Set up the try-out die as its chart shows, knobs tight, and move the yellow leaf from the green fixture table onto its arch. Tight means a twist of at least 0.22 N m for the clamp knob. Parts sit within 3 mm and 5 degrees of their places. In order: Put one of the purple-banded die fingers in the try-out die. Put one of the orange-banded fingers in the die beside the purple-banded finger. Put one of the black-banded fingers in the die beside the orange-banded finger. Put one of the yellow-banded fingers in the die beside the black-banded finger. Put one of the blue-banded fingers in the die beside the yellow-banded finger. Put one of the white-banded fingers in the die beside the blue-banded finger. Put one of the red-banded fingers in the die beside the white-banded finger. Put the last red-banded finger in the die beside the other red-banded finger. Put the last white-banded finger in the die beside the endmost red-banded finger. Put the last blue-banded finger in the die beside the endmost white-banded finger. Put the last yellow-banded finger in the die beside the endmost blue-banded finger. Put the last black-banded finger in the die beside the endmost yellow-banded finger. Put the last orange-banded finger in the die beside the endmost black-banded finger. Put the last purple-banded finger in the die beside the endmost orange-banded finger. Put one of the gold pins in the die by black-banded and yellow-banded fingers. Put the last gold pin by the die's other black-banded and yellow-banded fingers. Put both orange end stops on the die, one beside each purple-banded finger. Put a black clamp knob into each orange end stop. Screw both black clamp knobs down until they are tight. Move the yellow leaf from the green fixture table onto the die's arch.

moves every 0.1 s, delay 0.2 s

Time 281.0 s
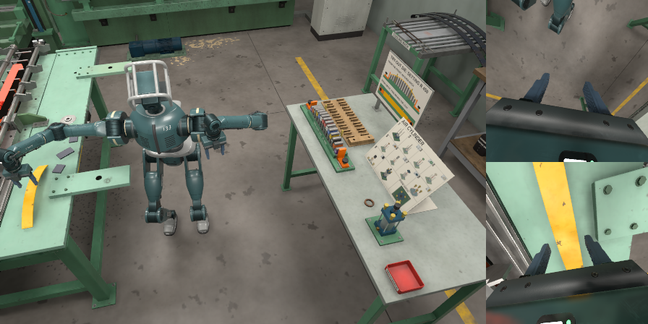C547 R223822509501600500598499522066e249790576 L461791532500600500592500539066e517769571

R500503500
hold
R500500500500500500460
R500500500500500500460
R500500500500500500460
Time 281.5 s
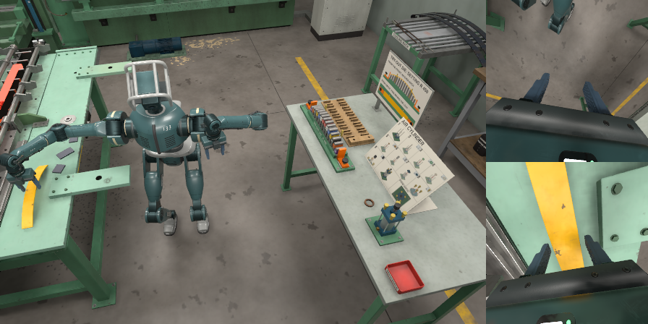C547 R223829509501600500598499522066e249792577 L461791532500600500592500539066e517769571

R500500500500500500460
R501500500500500500490
R500500500500500500490
R500500500500500500490
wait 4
R500493500
R502486500500499500500
R508479500500497500500
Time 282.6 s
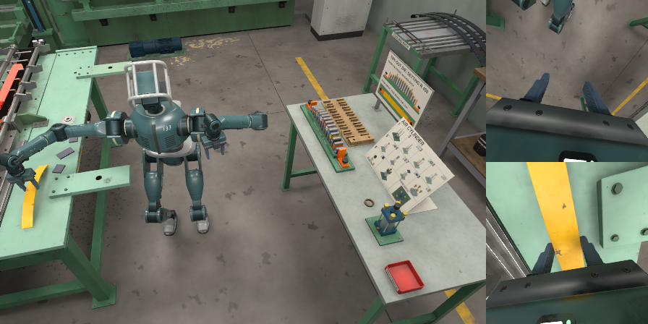C547 R223829509501600500598499522050e249792577 L461791531500600500592500539066e517769571

R517476500500494500500
R531476502500492500500
R544480503499490500500e500500508
R551485505499488500500e500497511
R553488505500487500500e500494510
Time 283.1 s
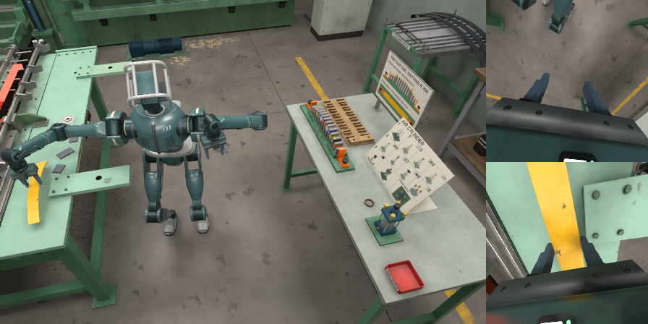C547 R233820510501600501595499531050e249791577 L461791531500600500592500539066e517769571

R553489505500487500500e500495504
R554490505500487499500e499496502
R554490505500487499500e499496497
R555490504500487500500e498495492
R554489504499488500500e499493487
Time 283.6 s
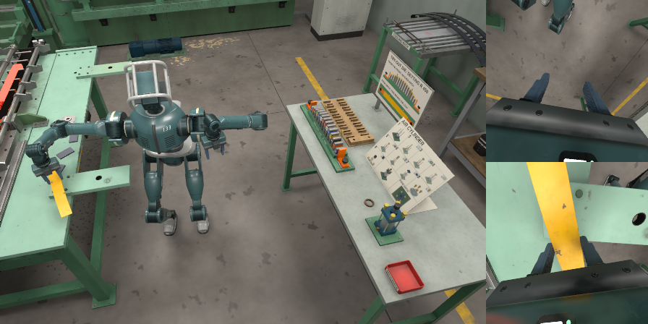C547 R261815513501600500585499553050e249790581 L461791531500600500592500539066e517769571

R554490505500488500500
R554490504500487500500
R555491504500487499500
R554490505500487499500
R554490505499487499500
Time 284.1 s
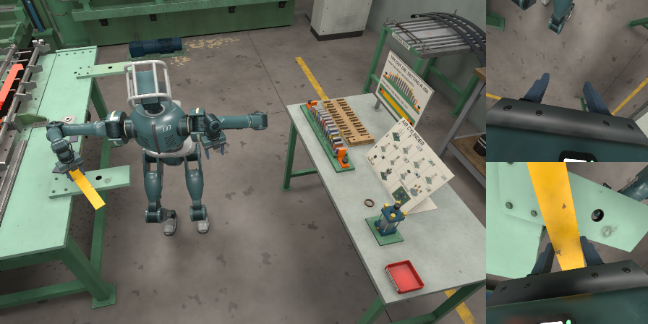C547 R291812515500600500570500571050e249785573 L461791531500600500592500539066e517769571

R554490504499487500500
R555490504500488500500
R554490504500488499500e519469455
R554490504500487499500e525466455
R554490504500487500500e531466454
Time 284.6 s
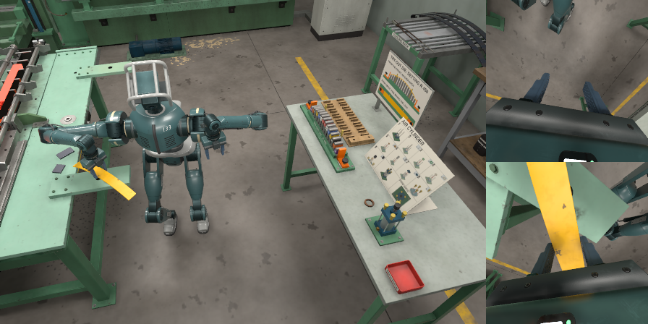C547 R320808518500600500551500586050e253773552 L461791531500600500592500539066e517769571

R556490504500488499500e538468454
R556490504499488499500e543470458
R555490504499487499500e547472462
R555490504500487499500e551475466
R555490503500488499500e553479471
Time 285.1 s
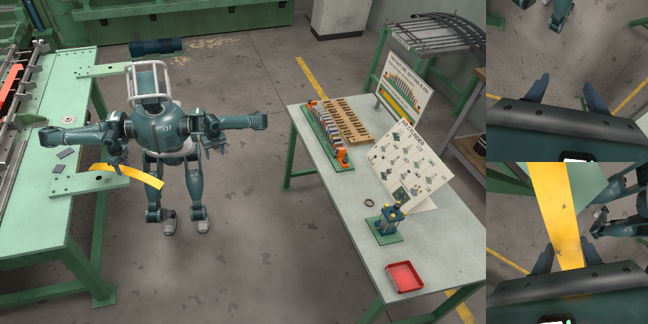C547 R349805521499600499529501596050e271756528 L461791531500600500592500539066e517769570

R555490503499489499500e555482476
R555489504499488499500e555484481
R553490504500488499500e553488485
R549491503500490499500e549492490
R536492502500493499500e535495495
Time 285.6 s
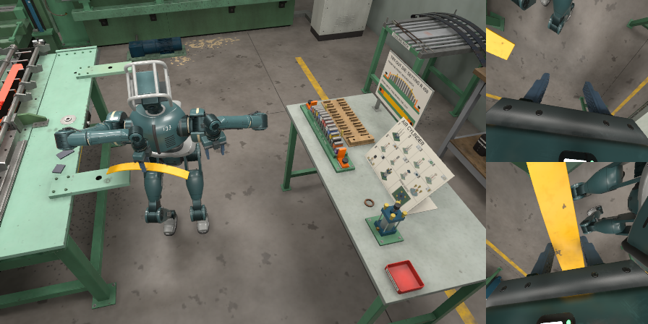C547 R377801524499600499505502600050e301745513 L461791531500600500592500539066e517769570

R523493501500495499500e522496498
R512495500e510497500
hold
hold
hold
